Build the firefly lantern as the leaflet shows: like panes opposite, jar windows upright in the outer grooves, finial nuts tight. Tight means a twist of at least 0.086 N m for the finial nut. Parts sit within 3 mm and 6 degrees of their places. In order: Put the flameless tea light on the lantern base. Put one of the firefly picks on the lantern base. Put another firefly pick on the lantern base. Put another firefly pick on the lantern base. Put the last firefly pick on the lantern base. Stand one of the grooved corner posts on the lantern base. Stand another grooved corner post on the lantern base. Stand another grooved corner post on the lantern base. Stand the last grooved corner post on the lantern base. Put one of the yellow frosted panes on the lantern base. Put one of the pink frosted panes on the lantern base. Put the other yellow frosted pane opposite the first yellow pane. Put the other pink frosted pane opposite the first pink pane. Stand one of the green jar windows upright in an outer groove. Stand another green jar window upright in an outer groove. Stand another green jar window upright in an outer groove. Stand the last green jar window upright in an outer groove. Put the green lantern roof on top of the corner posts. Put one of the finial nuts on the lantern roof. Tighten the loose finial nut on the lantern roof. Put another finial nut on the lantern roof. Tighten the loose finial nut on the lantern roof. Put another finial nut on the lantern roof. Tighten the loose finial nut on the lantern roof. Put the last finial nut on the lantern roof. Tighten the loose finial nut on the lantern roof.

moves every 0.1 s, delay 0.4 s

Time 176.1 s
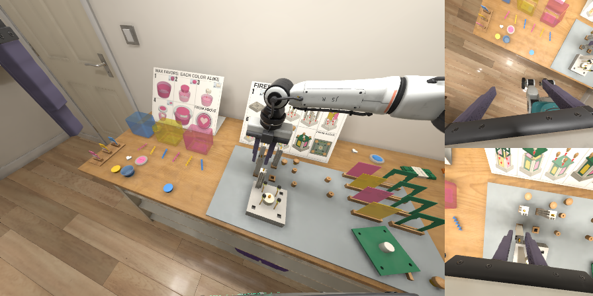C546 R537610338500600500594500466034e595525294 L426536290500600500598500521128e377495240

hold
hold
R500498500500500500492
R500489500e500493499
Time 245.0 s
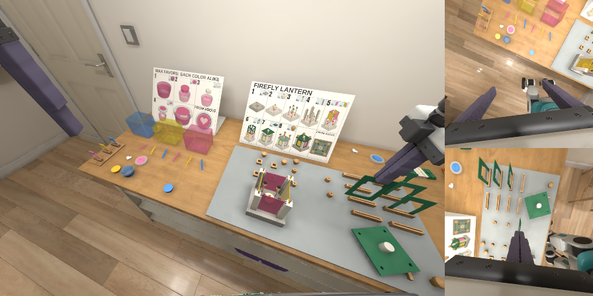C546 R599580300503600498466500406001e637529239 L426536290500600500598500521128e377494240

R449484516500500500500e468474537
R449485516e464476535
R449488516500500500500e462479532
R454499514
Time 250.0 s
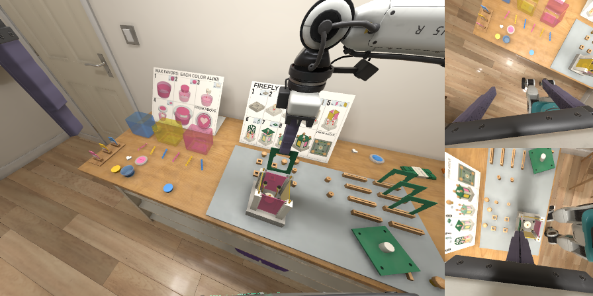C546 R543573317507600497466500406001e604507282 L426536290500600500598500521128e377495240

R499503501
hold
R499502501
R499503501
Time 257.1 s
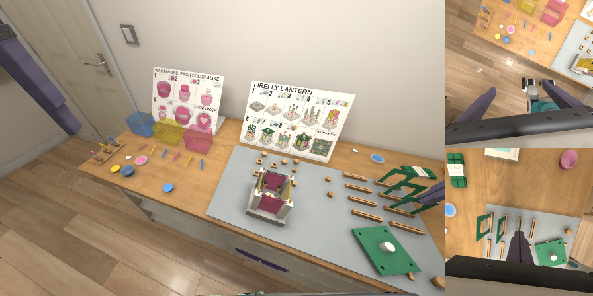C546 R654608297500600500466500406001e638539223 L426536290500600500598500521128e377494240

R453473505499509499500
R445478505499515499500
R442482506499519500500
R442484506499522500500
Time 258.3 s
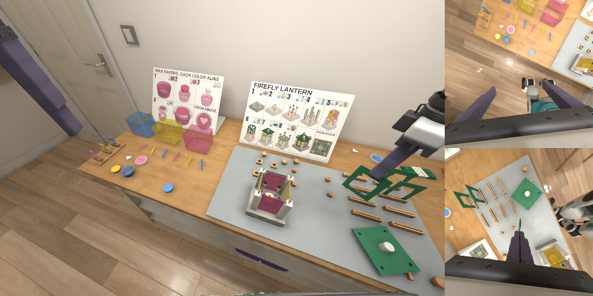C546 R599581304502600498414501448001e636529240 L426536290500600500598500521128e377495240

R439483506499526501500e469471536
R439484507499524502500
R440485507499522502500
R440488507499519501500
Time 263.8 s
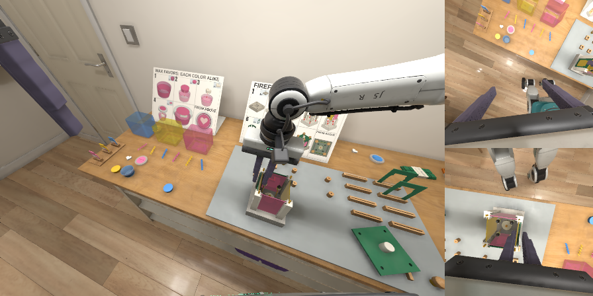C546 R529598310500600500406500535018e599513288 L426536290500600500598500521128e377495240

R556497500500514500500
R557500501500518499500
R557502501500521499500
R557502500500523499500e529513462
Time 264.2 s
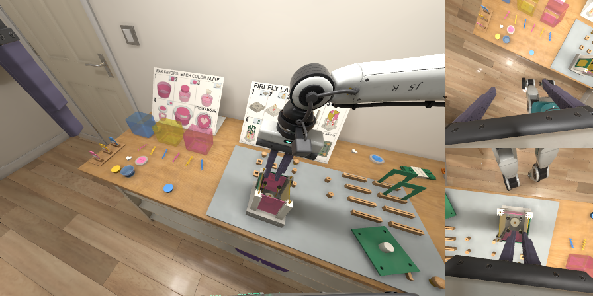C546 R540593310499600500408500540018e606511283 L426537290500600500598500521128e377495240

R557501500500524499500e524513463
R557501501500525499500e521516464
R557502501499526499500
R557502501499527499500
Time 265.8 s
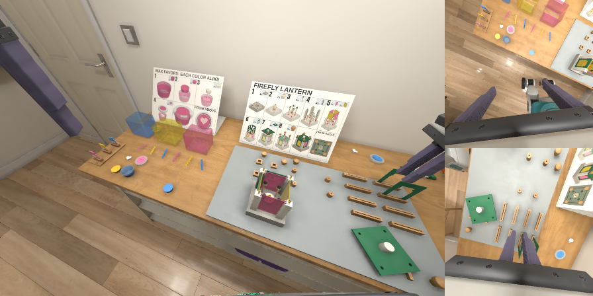C546 R642595310499600500525500597018e638533235 L426536290500600500598500521128e377495240

R506511502
hold
hold
hold
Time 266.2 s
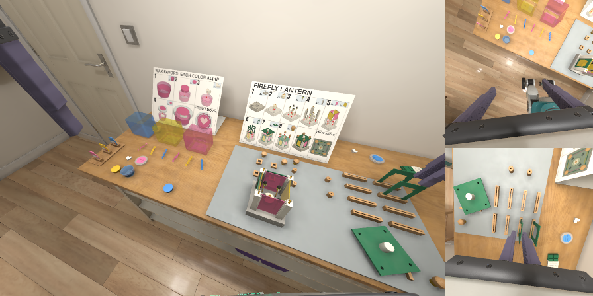C546 R657601310499600500535501594018e637533238 L426536290500600500598500521128e377495240

hold
R501506500
R502512500501501501500
R502513501
R501510500500500500500
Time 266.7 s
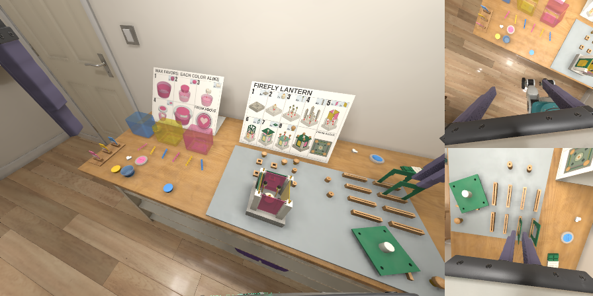C546 R658603310500600500534500594018e637533238 L426536290500600500598500521128e377495240

R500505500
hold
hold
R500500500500500500482
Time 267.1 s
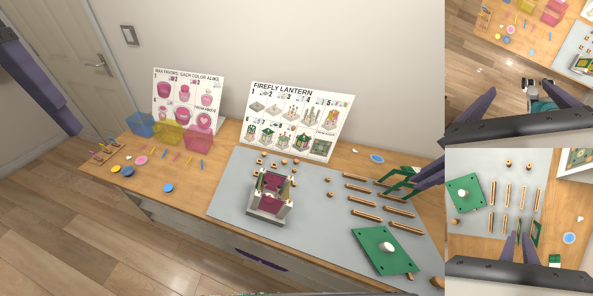C546 R659607310500600501535500594018e637533238 L426536290500600500598500521128e377495240

hold
hold
hold
R500498500
R500489500
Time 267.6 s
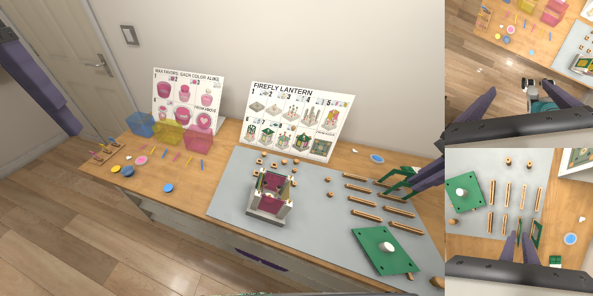C546 R659609310500600500535500594018e637533239 L426536290500600500598500521128e377495240

R497478500
R485471499500498500500
R471469498500496500500
R457472497500490501500
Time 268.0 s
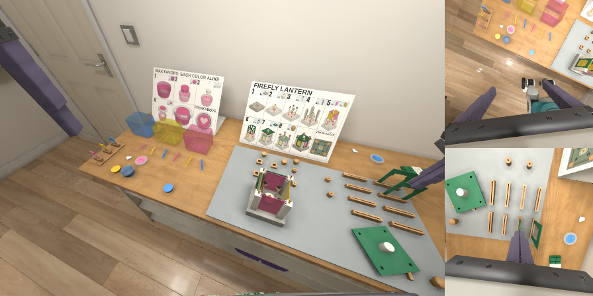C546 R659608310500600500535500594001e637533239 L426536290500600500598500521128e377495240

R448477496500483501500
R444481496499478501500
R443483496499474502500
R443483496499471502500
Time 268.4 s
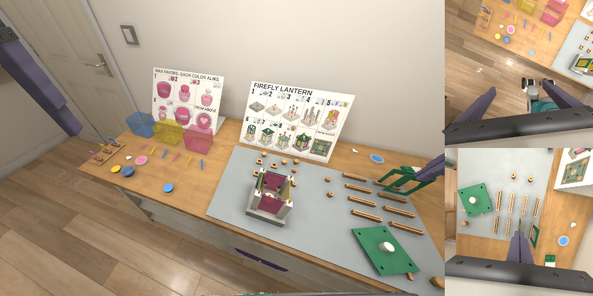C546 R650595310500600501530499595001e637533236 L426536290500600500598500521128e377495240

R442483496499470502500e497490511
R441484495499468502500e496486515
R441484495499467503500e495484518
R442483496498468503500e493482523
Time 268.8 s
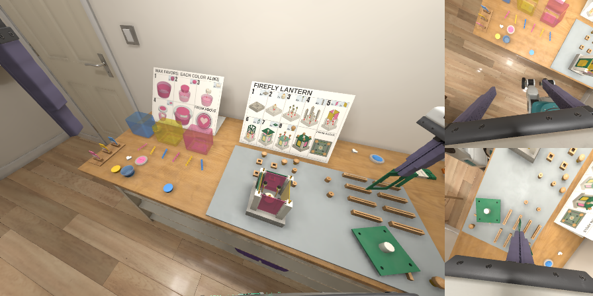C546 R625586308499600501495499600001e638533234 L426536290500600500598500521128e377495240

R443483496498468502500e490478527
R442484495498469502500e486476530
R442483495498471502500e483476532
R441484496499474502500e479475533
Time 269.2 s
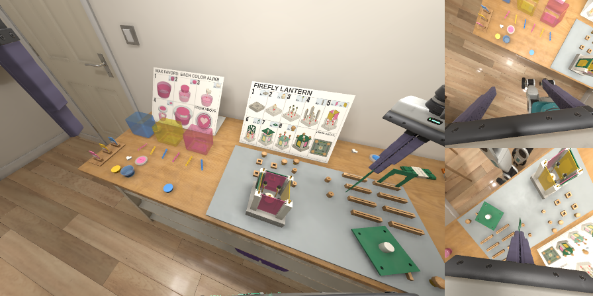C546 R600579306497600499449500586001e636528241 L426537290500600500598500521128e377495240

R442486496499477502500e475475533
R447491496499483501500e474479531
R453498497499490501500e476484527
R471509498499495502500
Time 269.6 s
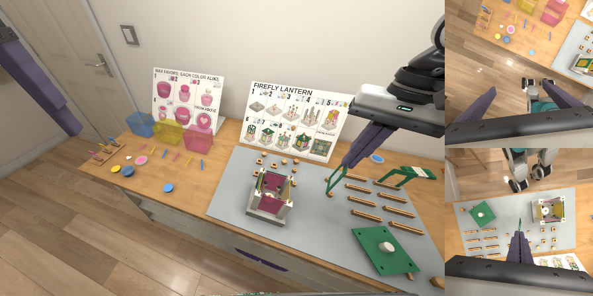C546 R575571304498600495416501555001e630517254 L426536290500600500598500521128e377495240

R488516499
R497513500
hold
hold
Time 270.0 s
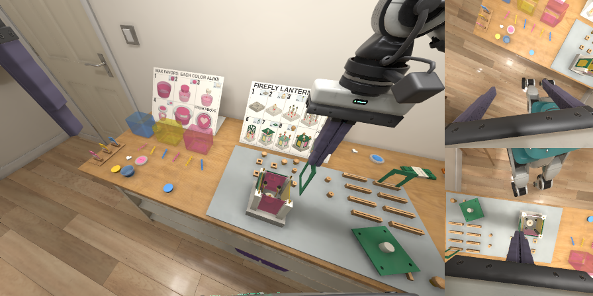C546 R554569303499600494406501535001e619508267 L426536290500600500598500521128e377495240

hold
hold
hold
hold
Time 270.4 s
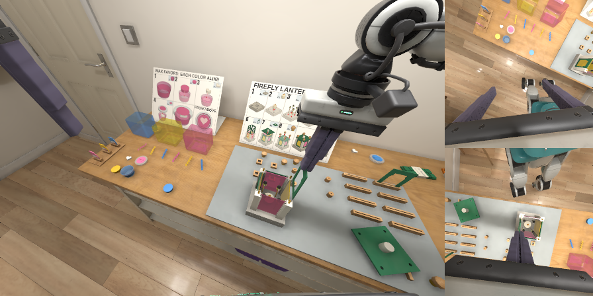C546 R552573303497600494406500535001e618509269 L426536290500600500598500521128e377495240

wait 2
R500501500
R500503500
R501505500
R501505500
R500504500
R500503500
R500502501
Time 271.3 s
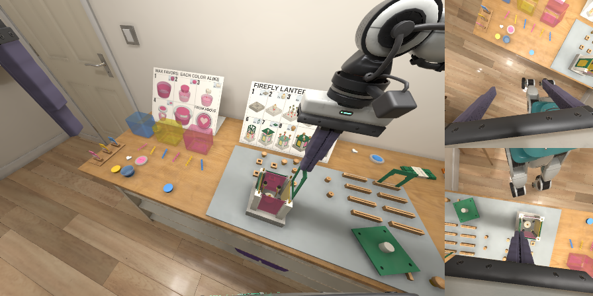C546 R552573303497600494406500535001e619509269 L426536290500600500598500521128e377495240

R500501502
R500502502
R501504501
R500504499501500499500
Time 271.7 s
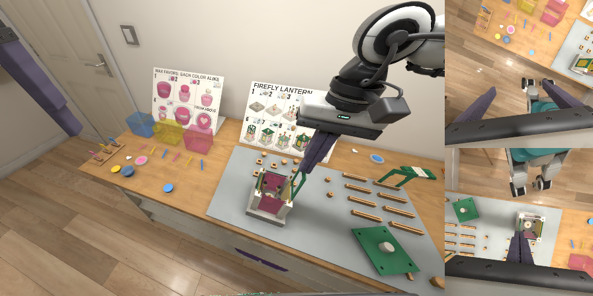C546 R552575303497600494406500535001e619510269 L426536290500600500598500521128e377495240

R499504498502500499500
R499503497502500499500
R500502498
hold
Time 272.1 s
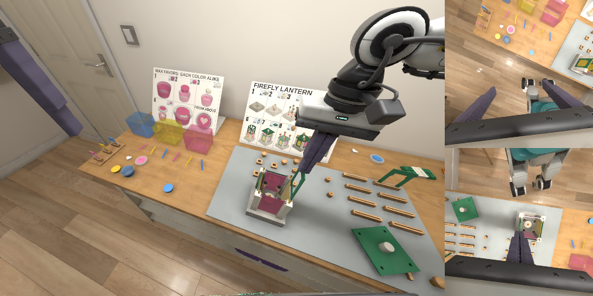C546 R552576304497600494406500535001e619511270 L426536290500600500598500521128e377495240

hold
hold
R499509498502500499500
R498519496504500499500
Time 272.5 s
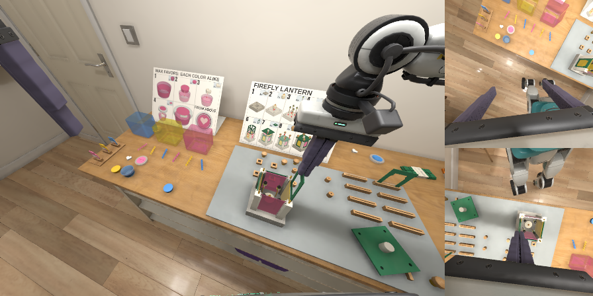C546 R552578303499600496406500535001e619511270 L426536290500600500598500521128e377495240

R499526497503500499500
R500528499
R500529500e501507503
R500527500
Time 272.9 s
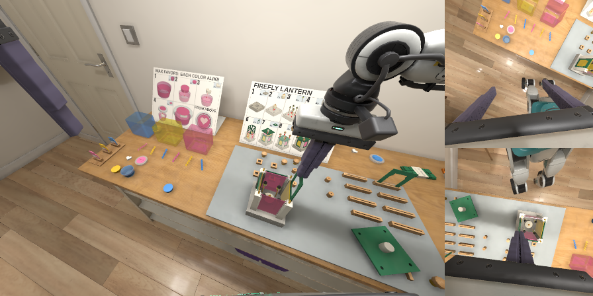C546 R552581302500600498406500535001e619511270 L426536290500600500598500521128e377495240

R500521500
R500515500
R500508500
hold
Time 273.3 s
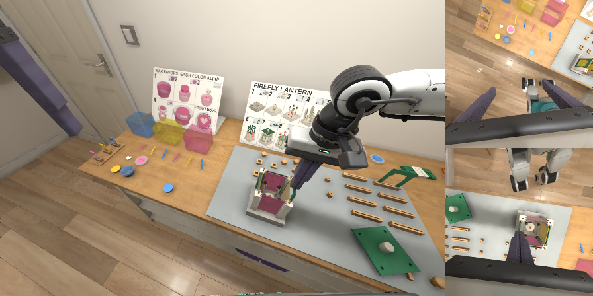C546 R552593302500600500406501535001e619515271 L426536290500600500598500521128e377495240

hold
R500500500500500500517
hold
hold
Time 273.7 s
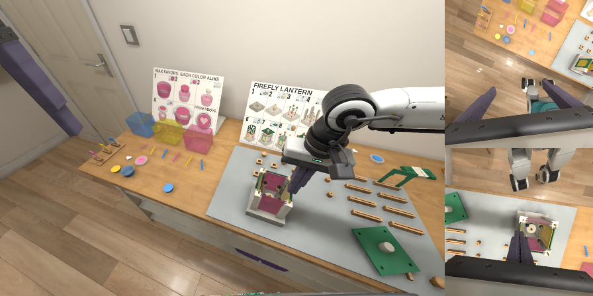C546 R552599302500600500406500535001e619517272 L426536290500600500598500521128e377495240

hold
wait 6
R501499500
R508490502
R519482504501499500500
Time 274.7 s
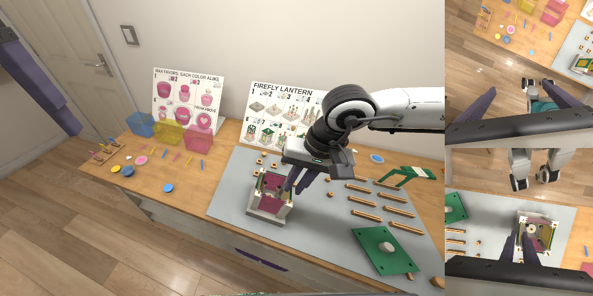C546 R552599302500600500406500535018e619517272 L426536290500600500598500521128e377495240

R537486507501493500500
R552494510500485500500
R558500512499480500500
R559502512500476499500
R559503512500473499500e514512470
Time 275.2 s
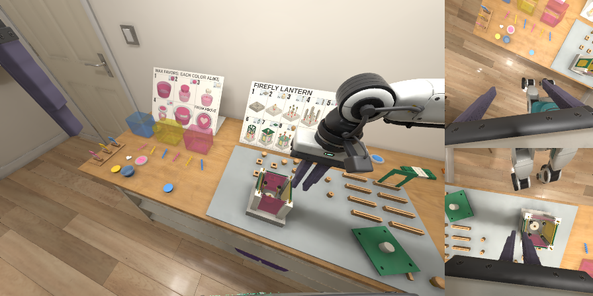C546 R558594303500600501405500532018e622517269 L426536290500600500598500521128e377495240

R560504512500470499500
R560504512500468499500
R560504512500468499500
R560504513501468499500
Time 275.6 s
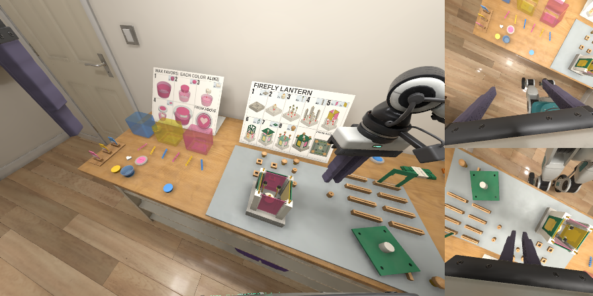C546 R583593308500600500400500500018e632525253 L426536290500600500598500521128e377495240

R560504512500468499500
R560503512500469499500
R559503513501470499500
R559504513501472499500e497495510
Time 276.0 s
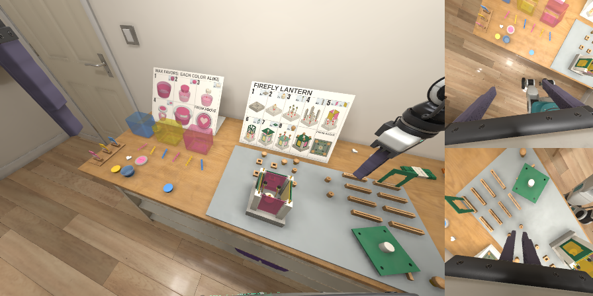C546 R610595313499600500411499454018e636529243 L426536290500600500598500521128e377495240

R559505513500475499500e495493517
R555506513501481498500e494495521
R547510511501486498500e493498523
R535512509e492498520
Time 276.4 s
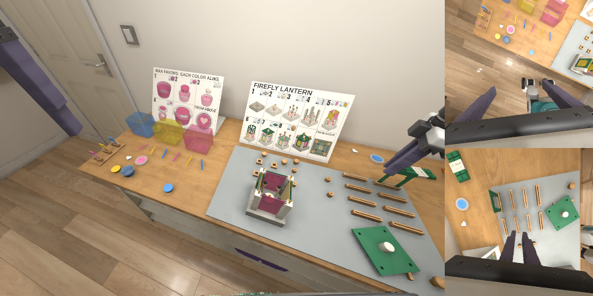C546 R636597318499600500442499419018e636531242 L426536290500600500598500521128e377495240

R522513506500498498500e494502516
R510508504e497503509
hold
hold
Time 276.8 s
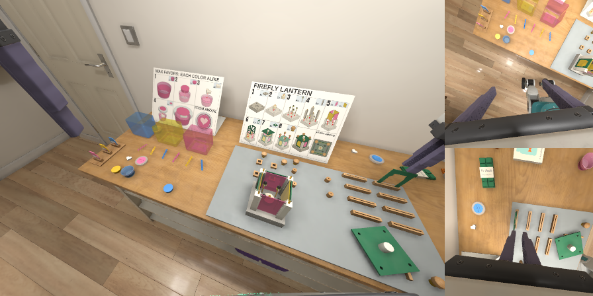C546 R659601322499600500465499406018e634529251 L426537290500600500598500521128e377495240

hold
hold
R501506501
R502512501
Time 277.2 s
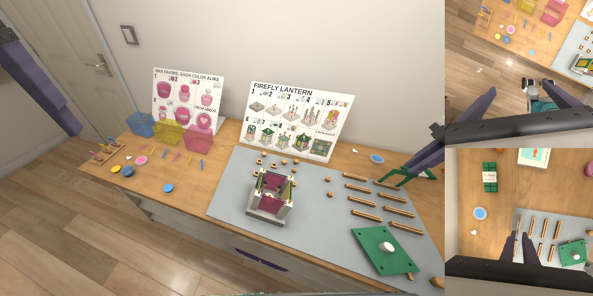C546 R663603323500600500465500406018e632529255 L426536290500600500598500521128e377495240

R502513501
R501510500
R500505500501499501500
R500502500
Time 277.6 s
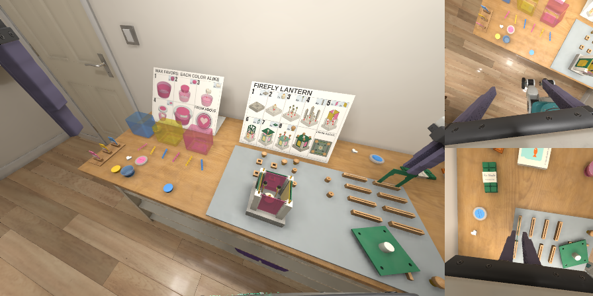C546 R663605323500600500465500406018e632530255 L426536290500600500598500521128e377495240

R500501500500500500500
R500500500
R500500500500500500482
hold
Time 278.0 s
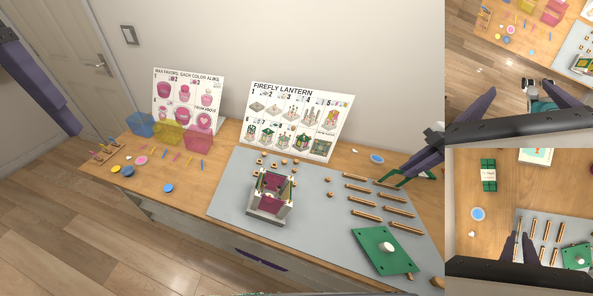C546 R664609323500600501466500406018e632531256 L426536290500600500598500521128e377495240

hold
hold
R500498500
R500489500
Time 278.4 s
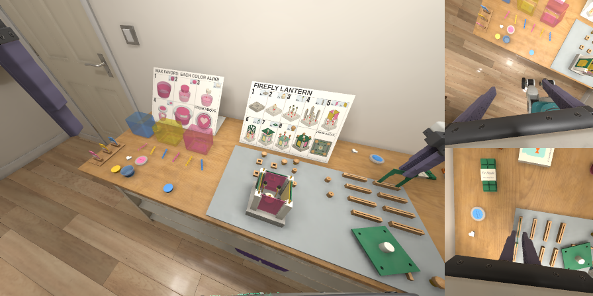C546 R664609323500600501466500406018e632531256 L426536290500600500598500521128e377495240

R498478500
R486471497
R471470493
R458475490
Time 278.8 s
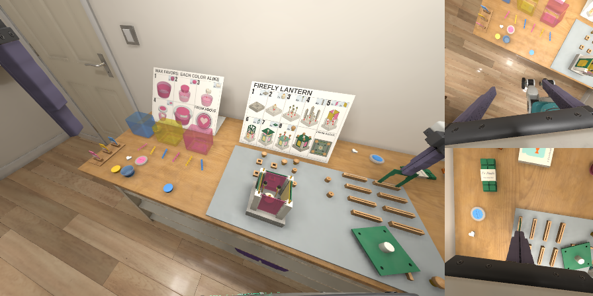C546 R664608323500600500466500406001e632531256 L426536290500600500598500521128e377495240

R450480489
R446484488499500500500
R444486487
R444487487499500500500
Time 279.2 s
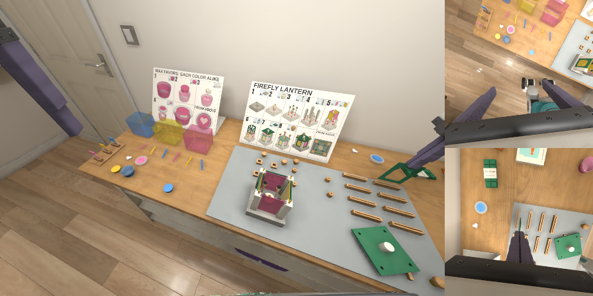C546 R655596322500600501466501406001e634529250 L426536290500600500598500521128e377495240

R444487487499500500500
R444487487498500500500e498492504
R444486487e497488508
R444486487499500500500
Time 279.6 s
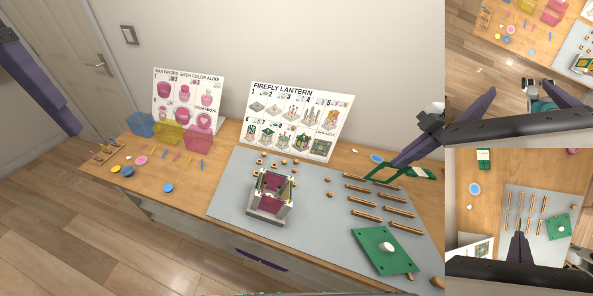C546 R631588316501600501466501406001e636530242 L426536290500600500598500521128e377495240

R443487487499500500500
R443487487498500500500
R443487487
R443487487499500500500e485477526
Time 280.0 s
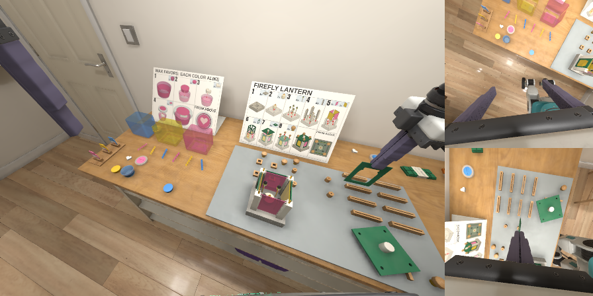C546 R606582311503600500466501406001e636527243 L426536290500600500598500521128e377495240

R443487487e481475528
R443487487e476474530
R443487487498500501500e471473531
R443487487498500500500e467473531
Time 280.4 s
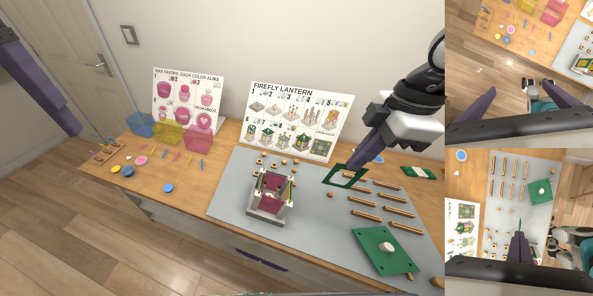C546 R582576305505600500466501406001e632521252 L426536290500600500598500521128e377495240

R443489488e463474529
R447494488
R455502490
R472511494
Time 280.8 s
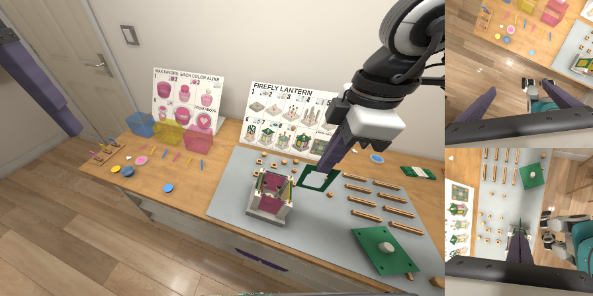C546 R557570300506600499466501406001e622509265 L426537290500600500598500521128e377495240

R488517497
R497513499
hold
R499500500
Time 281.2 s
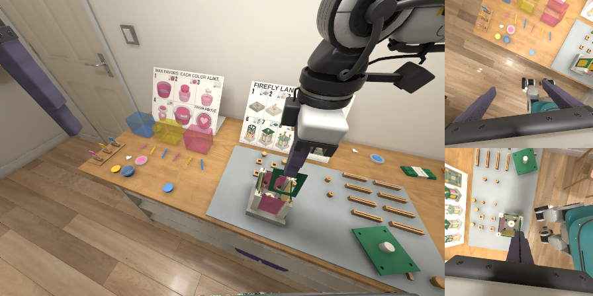C546 R537569295507600499466501406001e606499276 L426536290500600500598500521128e377495240

hold
hold
hold
hold
hold
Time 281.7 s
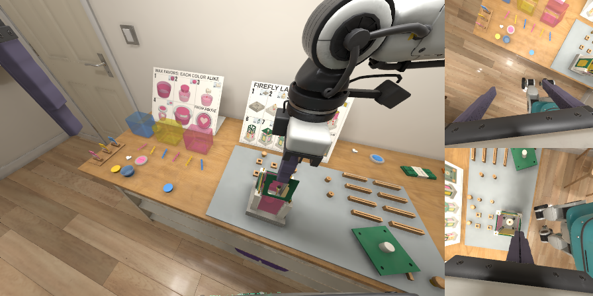C546 R535573295506600498466500406001e604500279 L426536290500600500598500521128e377495240

hold
R500501500
R500503500500501500500
R499505500
R499505500
R499504500
R499502501
R499501501
